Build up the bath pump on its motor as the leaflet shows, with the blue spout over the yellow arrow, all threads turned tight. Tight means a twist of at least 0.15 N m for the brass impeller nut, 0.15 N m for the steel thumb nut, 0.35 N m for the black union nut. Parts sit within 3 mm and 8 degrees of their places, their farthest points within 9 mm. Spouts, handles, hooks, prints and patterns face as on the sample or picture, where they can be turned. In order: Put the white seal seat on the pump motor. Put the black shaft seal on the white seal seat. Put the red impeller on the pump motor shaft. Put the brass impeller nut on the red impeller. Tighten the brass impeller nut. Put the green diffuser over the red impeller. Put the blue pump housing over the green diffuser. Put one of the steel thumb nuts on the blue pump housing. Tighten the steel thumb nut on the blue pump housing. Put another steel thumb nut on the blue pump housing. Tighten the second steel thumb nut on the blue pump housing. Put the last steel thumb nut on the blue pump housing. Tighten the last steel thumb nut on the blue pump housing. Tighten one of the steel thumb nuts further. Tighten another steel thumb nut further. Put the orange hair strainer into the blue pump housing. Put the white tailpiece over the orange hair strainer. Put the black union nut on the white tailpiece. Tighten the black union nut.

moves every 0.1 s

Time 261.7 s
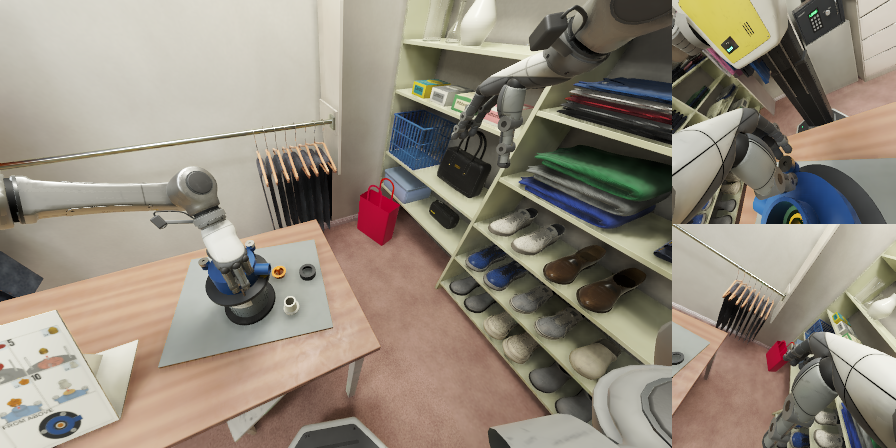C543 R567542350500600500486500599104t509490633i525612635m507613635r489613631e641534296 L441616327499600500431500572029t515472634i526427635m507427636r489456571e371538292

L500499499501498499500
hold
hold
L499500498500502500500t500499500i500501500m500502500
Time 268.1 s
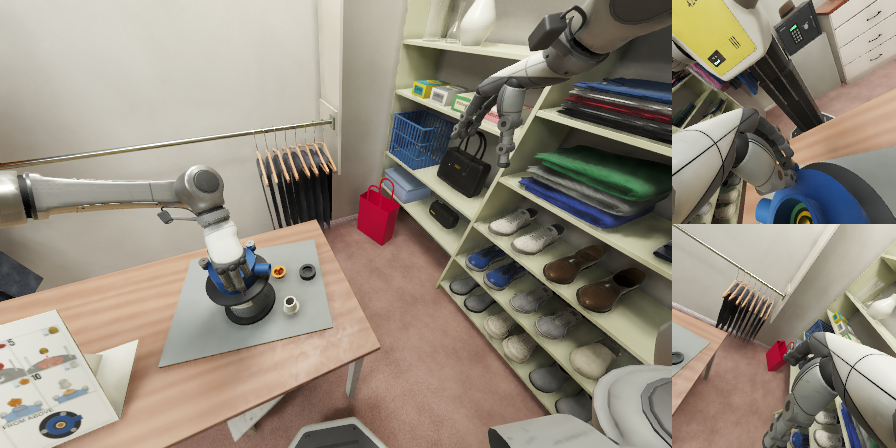C543 R567542350500600500486500599104t509490633i525612635m507613635r489613631e640534296 L441616327501600500452500588018t516467635i526435635m507431636r489457571e373538295

L500499500500548501500t503474491i498511496m499513494r500499498
L500499499500548501500t505461481i496519492m499521490r500500497e533494528
L501499499500543501500t505461480i497520491r500500497
L501499498500536501500t504464483i497519492m499519491r500500497
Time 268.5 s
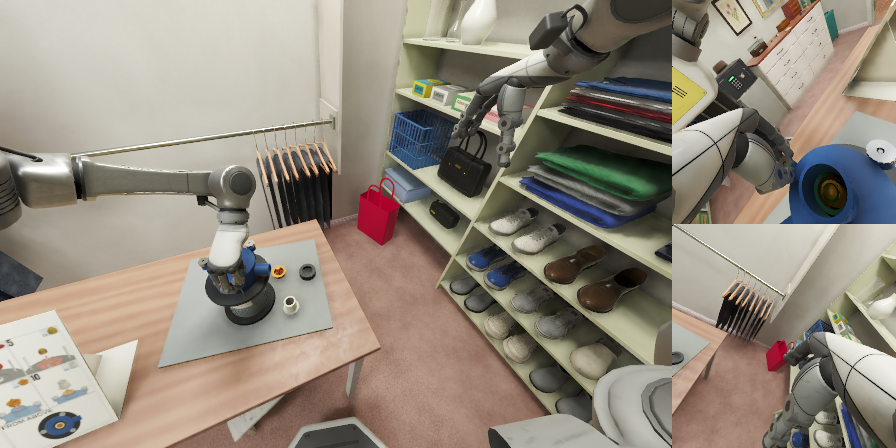C543 R567542350500600500486500599104t509490633i525612635m507613635r489613631e640534296 L441616327500600500513500599013t516464634i526436635m507433635r489457568e385536305

L501499497500526500500t503466484r500500497
L501498497500519500500t503468485i496514494m499517492r500500497
L501498497500514500500t502472488i497511495m500515493r500500497
L502499496500510500500t501475490i498510496m501514494r500499497
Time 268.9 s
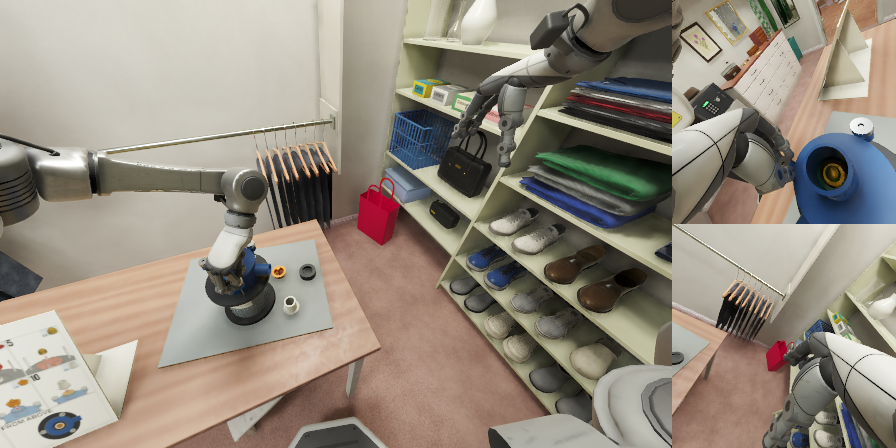C543 R567542350500600500486500599104t509490633i525612635m507613635r489613631e640534295 L441616327500600500536500593012t516463634i525438634m505433635r489457564e389535308

Lt501477491i498510496m501513494r500499497
Lt501478491r500499497
Lt500478492i498509497r500499498
Lt500477491
L502498496501504500500t501472488i498512495m500516493r500498499
